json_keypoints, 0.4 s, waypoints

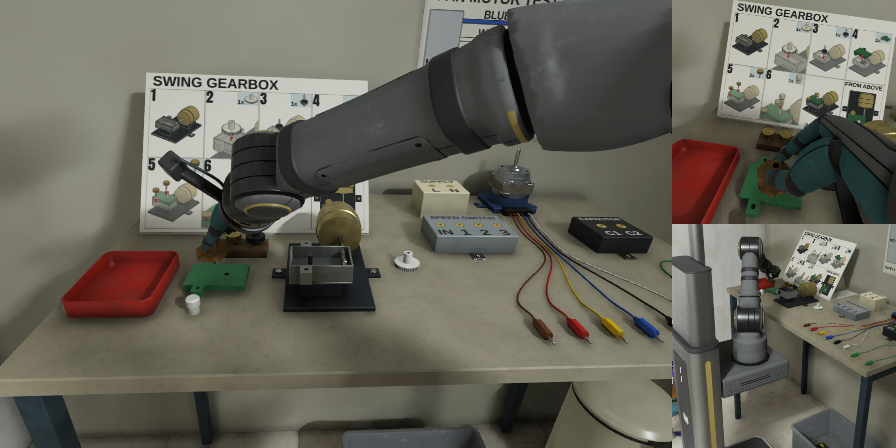R 437 445 934, 19 58 -79, 96 -26 3, 2, tips 12 28 104, 13 48 105, 6 38 53. Base. Camera -33 319 1179, 90 -8 -42, -7 -100 4
{"arm": {"points": [414.4, 374.7, 1028.6, 426.0, 447.8, 933.5, 447.5, 442.0, 934.3], "thumb": [12.4, 27.7, 104.0], "index": [13.5, 47.7, 104.8], "middle": [5.9, 37.6, 53.3]}, "base": [0.0, 0.0, 0.000]}

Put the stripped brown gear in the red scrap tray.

{"arm": {"points": [420.5, 474.4, 1007.1, 431.6, 548.0, 912.5, 451.0, 543.1, 913.0], "thumb": [13.5, 39.6, 100.2], "index": [15.1, 37.3, 101.0], "middle": [5.8, 37.7, 53.2]}, "base": [0.2, 0.2, 0.001]}
